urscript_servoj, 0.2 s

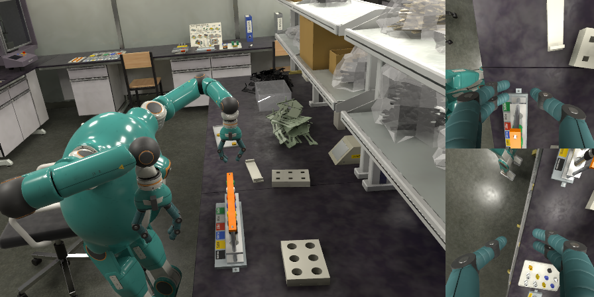R joints 81 104 -50 113 112 -99 3, 360 -398 1100, 0 0 -100, 85 53 0, 42, tips 0 -30 146, 12 29 146, -12 29 147. L joints 73 92 -57 128 -80 85 68, 345 307 970, -4 -2 -100, 97 24 -4, 33, tips 0 26 145, 12 -24 146, -12 -25 146. Torso joints 471. Base. Camera 798 -1118 1702, -30 86 -42, 95 29 -8
servoj([1.4064, 1.8119, -0.8696, 1.9803, 1.9474, -1.7365, 0.0465]) # right
rq_move(170) # right
set_thumb([0.000, -0.030, 0.146]) # right
set_index([0.012, 0.029, 0.146]) # right
set_middle([-0.012, 0.029, 0.147]) # right
servoj([1.2689, 1.6115, -1.0033, 2.2401, -1.4021, 1.4846, 1.1892]) # left
rq_move(188) # left
set_thumb([0.000, 0.026, 0.145]) # left
set_index([0.012, -0.024, 0.146]) # left
set_middle([-0.012, -0.025, 0.146]) # left
set_torso([0.471])
set_base([0.000, 0.000, 0.0000])

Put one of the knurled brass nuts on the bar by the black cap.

servoj([1.4069, 1.8109, -0.8696, 1.9797, 1.9463, -1.7376, 0.0468]) # right
set_thumb([0.000, -0.029, 0.145]) # right
servoj([1.1720, 1.7599, -1.0098, 2.2316, -1.3965, 1.3998, 1.0193]) # left
rq_move(187) # left
set_base([0.000, 0.000, -0.0001])
